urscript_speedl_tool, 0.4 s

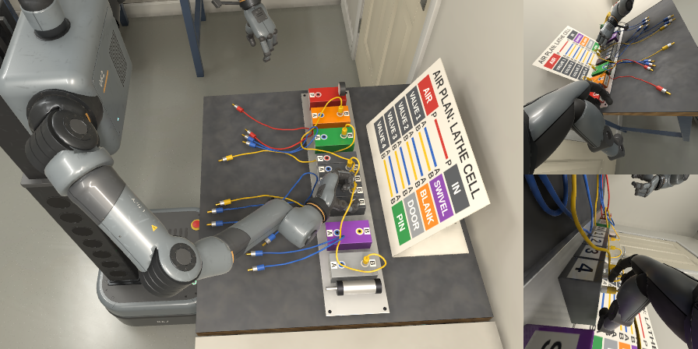R 191 1070 630, 88 43 22, -11 -26 96, 34, tips 16 10 115, 27 77 116, 6 43 74, -13 41 66. L -50 1013 1087, 1 100 1, -59 -1 80, 39, tips 17 -8 116, 27 -84 117, 6 -44 75, -13 -40 66. Base. Camera 1137, -4 84 54, 100 5 0

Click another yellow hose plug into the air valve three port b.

speedl(in_tool([-0.067, 0.036, -0.091, 0.09, 0.41, 0.00]), a=5) # right
rq_move(133) # right
set_thumb([0.001, 0.003, -0.002]) # right
set_index([0.002, 0.013, -0.002]) # right
set_middle([0.000, 0.000, 0.000]) # right
set_ring([0.000, 0.000, 0.000]) # right
speedl(in_tool([0.000, 0.004, -0.001, 0.00, 0.00, 0.00]), a=5) # left
rq_move(149) # left
set_thumb([0.000, 0.000, 0.000]) # left
set_index([0.000, 0.000, 0.000]) # left
set_middle([0.000, 0.000, 0.000]) # left
set_ring([0.000, 0.000, 0.000]) # left
set_base([0.000, 0.000, 0.008])
